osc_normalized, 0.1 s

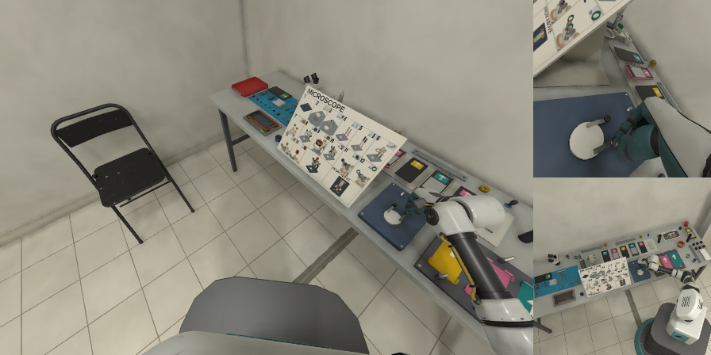R 464 -448 54, 1 1 -100, 100 -8 1, 0, tips 15 38 124, 17 52 125, 7 44 74, -10 40 66, -22 39 60. Base. Camera 92 3 658, 61 7 -79, 10 -99 -1

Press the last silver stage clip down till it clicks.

[0.000, -0.005, 0.000, -0.001, 0.007, 0.081, 0.99, 0.003, 0.010, 0.000, 0.000, 0.000, 0.000, 0.000, 0.000, 0.000, 0.000, 0.000, 0.000, 0.000, 0.000, 0.000, 0.000, 0.000, 0.000]
